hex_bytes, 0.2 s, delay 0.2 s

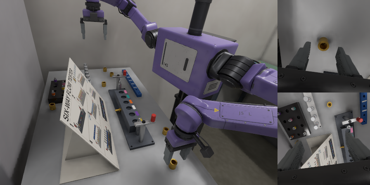R -207 203 833, 0 100 0, 97 0 25, 94. L 178 478 355, 0 100 0, -94 0 -35, 58. Base. Camera 534, 5 53 85, 100 -10 0

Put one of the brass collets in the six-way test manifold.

8008008008008008000007FE7F5860800800800620800800800
